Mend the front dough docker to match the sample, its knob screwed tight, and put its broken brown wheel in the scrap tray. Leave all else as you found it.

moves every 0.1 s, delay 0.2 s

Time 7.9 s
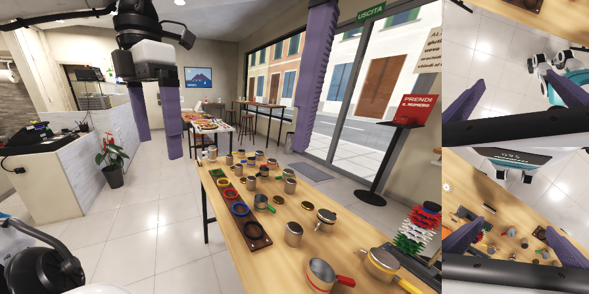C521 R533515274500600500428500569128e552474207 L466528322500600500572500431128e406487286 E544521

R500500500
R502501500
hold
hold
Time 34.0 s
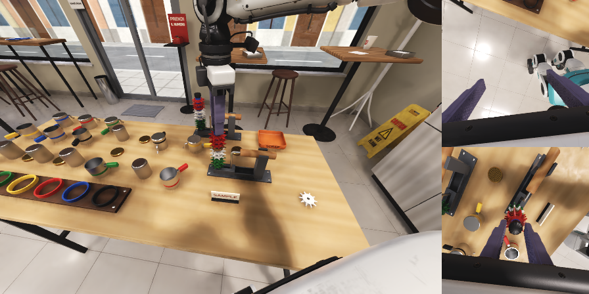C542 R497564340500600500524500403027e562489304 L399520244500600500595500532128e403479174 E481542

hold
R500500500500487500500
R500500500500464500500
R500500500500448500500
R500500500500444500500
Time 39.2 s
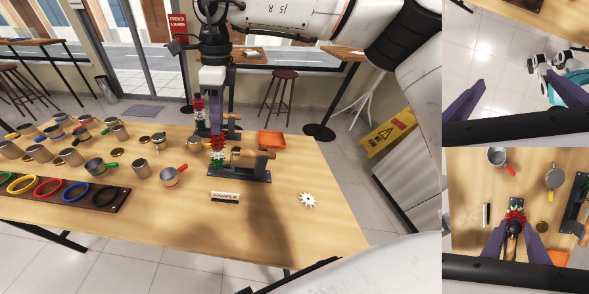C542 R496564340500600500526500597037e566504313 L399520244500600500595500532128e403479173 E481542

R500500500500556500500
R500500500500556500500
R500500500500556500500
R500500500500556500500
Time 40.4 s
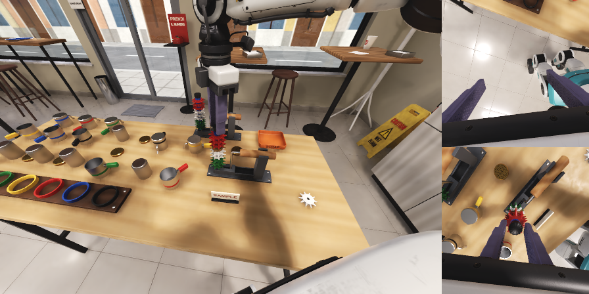C542 R496564340500600500533500406037e563491305 L399520244500600500595500532128e403479174 E481542

hold
hold
R500500500500487500500
R500500500500464500500
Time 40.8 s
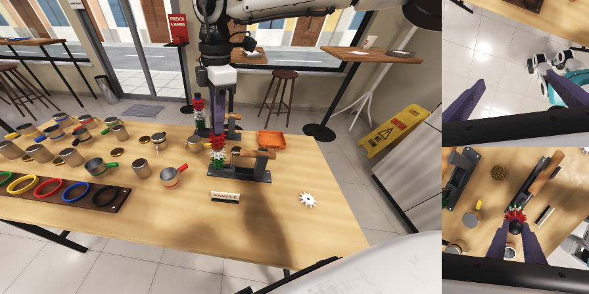C542 R496564340500600500532500405027e563491305 L399520244500600500595500532128e403479173 E481542

R500500500500449500500e504509506
R500500500500445500500
R500500500500444500500
R500500500500444500500
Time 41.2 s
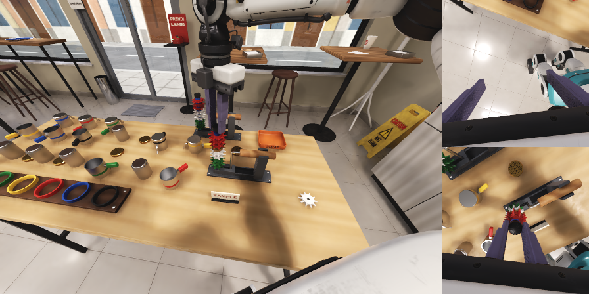C542 R496564340500600500579500438027e564494307 L399520244500600500595500532128e403479173 E481542

R500500500500444501500
R500500500500444501500e503508504
R500500500500444500500
R500500500500444500500
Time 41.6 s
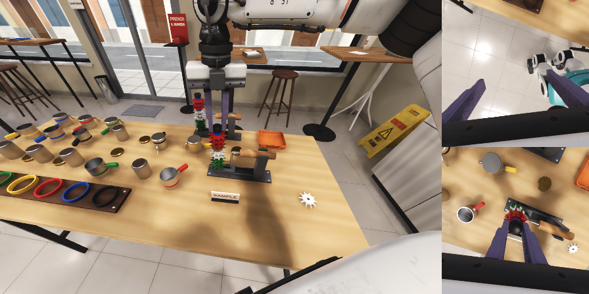C542 R496564340500600500598500520027e566499310 L399520244500600500595500532128e403479173 E481542

R500500500500444501500
R500500500500444500500
R500500500500444500500e500507504
R500500500499444500500
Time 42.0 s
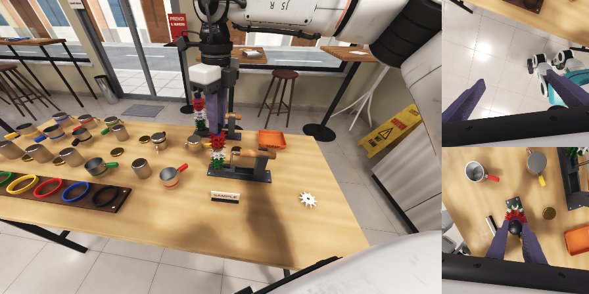C542 R497564340500600500549500587027e566503312 L399520244500600500595500532128e403479173 E481542

R500500500499444500500
R500500500500444500500
R500500499500444500500e500507503
R500500499500443500500
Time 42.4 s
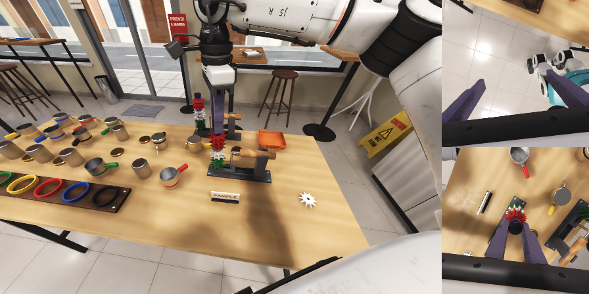C542 R497564340500600500466500594027e566507314 L399520244500600500595500532128e403479173 E481542

R500500500500443500500
R500500500499444500500e498505502
R500500500499444500500
R500500500500444500500
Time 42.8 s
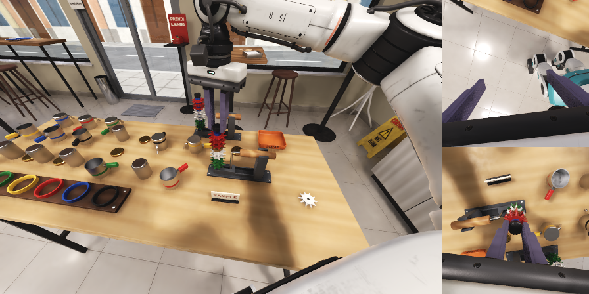C542 R496564340500600500403500524027e566511316 L399520244500600500595500532128e403479173 E481542

R500500500500444500500
R500500500500444500500
R500499500500457500500
R500497500500480500500
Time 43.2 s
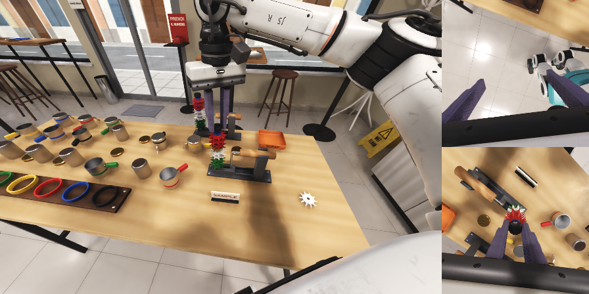C542 R496564340500600500413499451027e566513317 L399520244500600500595500532128e403479174 E481542

R500495500
R500494500
R500496500
hold
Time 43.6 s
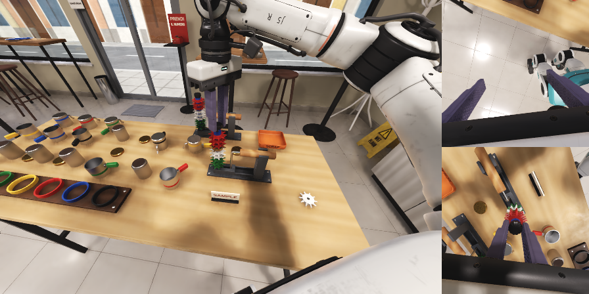C542 R497562340500600500430499429027e566514317 L399520244500600500595500532128e403479174 E481542

hold
R499494498
R496489496e497490497
R491493491e493491498
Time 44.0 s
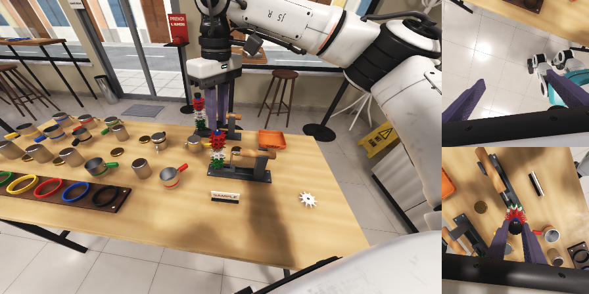C542 R496561340500600500430499429027e565513317 L399520244500600500595500532128e403479173 E481542

R485500485500504500500
R477508477500515500500
R471514471500528500500
R474519474500540500500
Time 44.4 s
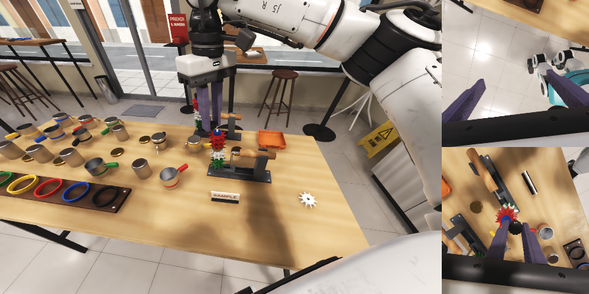C542 R491560335500600500426500433027e563511316 L399520244500600500595500532128e403479173 E481542

R479522480500548500500
R485523485499552501500e491499499
R489523488499552501500e494498499
R492522491500552500500
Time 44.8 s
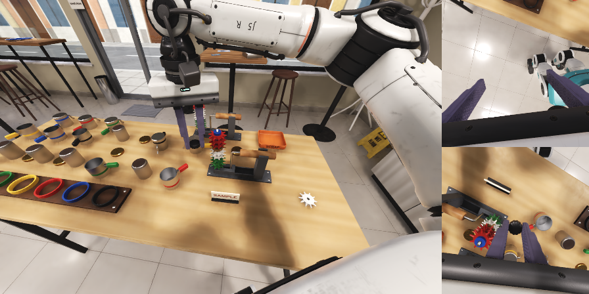C542 R480570323500600500400500501027e554510316 L399520244500600500595500532128e403479173 E481542

R494523494500553500500
R495523496500553500500
R497522497500553500500
R498522497500552500500e498498499
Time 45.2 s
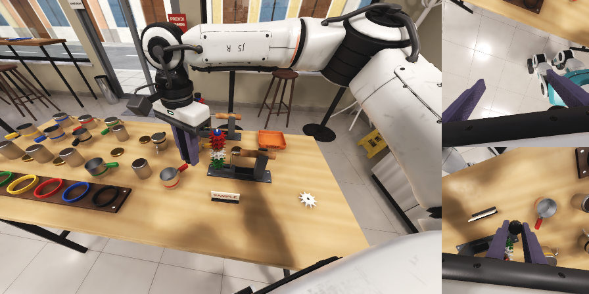C542 R477579320500600500424500565027e552511316 L399520244500600500595500532128e403479174 E481542

R498522498501552500500e497498499
R499521499501552500500e497498499
R499521499500552501500e497499499
R499521500500551501500e497501500
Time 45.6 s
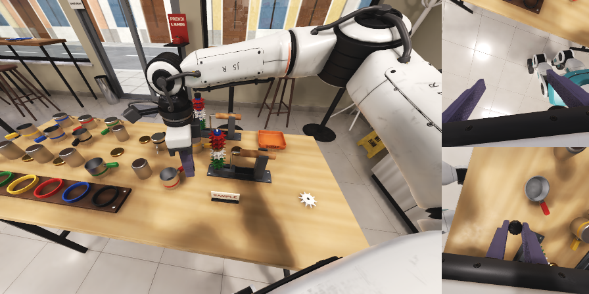C542 R476589319500600500495500600027e550511316 L399520244500600500595500532128e403479173 E481542

R500521500500546500500e495501500
R500526500500532500500
R500532500500518500500
R500531500500508500500
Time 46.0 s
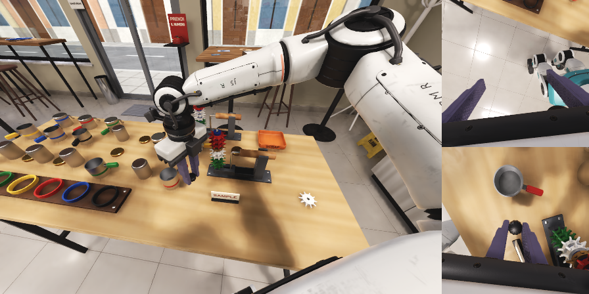C542 R476599319500600500562500579027e549511316 L399520244500600500595500532128e403479173 E481542

R500526500
R500519500
R500512500500500500512
R500505500
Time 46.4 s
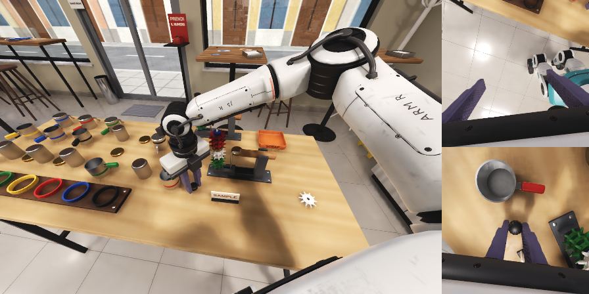C542 R476612319500600499570500571027e546516317 L399520244500600500595500532128e403479173 E481542

R500502500
hold
hold
hold
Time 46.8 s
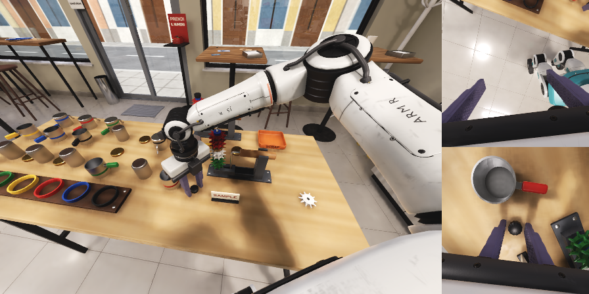C542 R476614319500600500570500571039e546518318 L399520244500600500595500532128e403479173 E481542

R500492500
R500482500
R500471500
R500461500
R500451500
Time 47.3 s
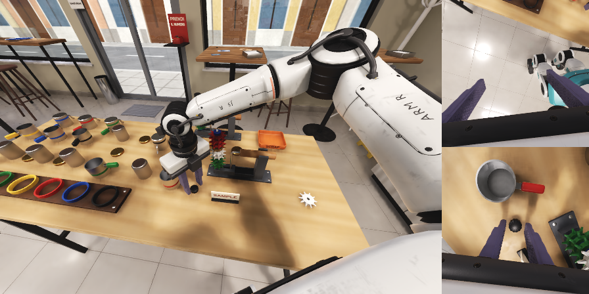C542 R476609319500600500570500571039e546516317 L399520244500600500595500532128e403479173 E481542

R501445500500500500500e507473490
R503442502
R505443506500500500508
R511446512
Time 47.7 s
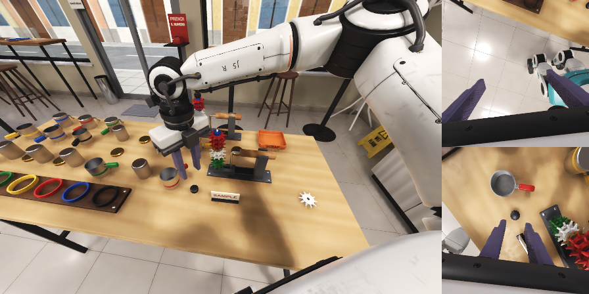C542 R476586319500600500570500571039e550506314 L399520244500600500595500532128e403479173 E481542

R518451518500500499519
R525461525
R529472530500500500518
R528484529
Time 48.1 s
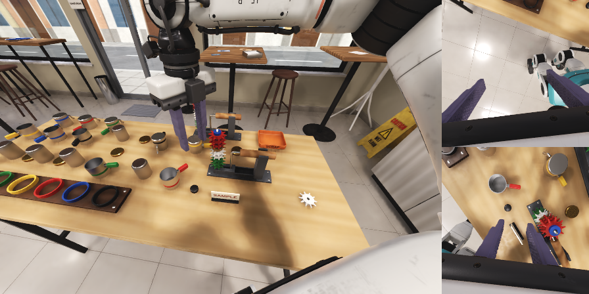C542 R484561327500600500570500571058e557497310 L399520244500600500595500532128e403479174 E481542

R524494524500500500504
R518502518500500499500
R512508513
R506511507e504502501
